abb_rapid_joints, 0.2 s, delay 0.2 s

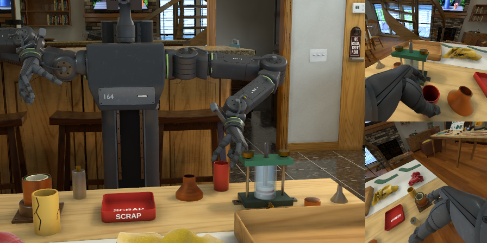R joints -8 103 26 142 77 -57 132, 432 -212 290, 34 70 -62, 72 -62 -31, 81, tips 13 -10 103, 18 89 104, 3 90 105, -11 90 102, -24 88 86. L joints 70 84 -96 127 17 -37 131, 490 281 85, 38 -58 -72, -83 -56 0, 42, tips 13 -2 105, 13 -76 105, 5 -37 62, -8 -34 56, -18 -33 50. Torso joints 592. Base. Camera 1762 73 447, -98 7 -19, 8 100 -1
T_ROB_R: MoveAbsJ [-8.2,103.4,26.2,142.0,76.7,-56.8,131.9], vmax, fine, tool0;
T_ROB_R: g_MoveTo 80.6;
T_ROB_R: Set_thumb [12.5,-10.3,103.3];
T_ROB_R: Set_index [17.7,89.0,104.3];
T_ROB_R: Set_middle [3.3,89.6,105.3];
T_ROB_R: Set_ring [-10.5,89.9,102.2];
T_ROB_R: Set_little [-23.7,87.8,85.8];
T_ROB_L: MoveAbsJ [70.3,84.0,-95.9,126.8,16.7,-36.6,131.1], vmax, fine, tool0;
T_ROB_L: g_MoveTo 42.1;
T_ROB_L: Set_thumb [12.6,-1.9,104.5];
T_ROB_L: Set_index [12.5,-76.3,105.2];
T_ROB_L: Set_middle [5.4,-36.9,62.0];
T_ROB_L: Set_ring [-8.3,-33.6,55.7];
T_ROB_L: Set_little [-18.0,-33.0,50.2];
Set_torso [591.6];
Set_base [0.0,0.0,0.0];

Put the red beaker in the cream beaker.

T_ROB_L: MoveAbsJ [69.5,83.4,-96.1,126.4,15.1,-36.6,132.4], vmax, fine, tool0;
T_ROB_L: g_MoveTo 40.0;
T_ROB_L: Set_thumb [12.6,-3.9,104.5];
T_ROB_L: Set_index [12.5,-73.3,105.2];
T_ROB_L: Set_middle [5.4,-37.1,62.5];
T_ROB_L: Set_ring [-8.3,-33.7,55.1];
T_ROB_L: Set_little [-17.8,-33.0,50.3];
Set_base [0.1,0.2,0.0];
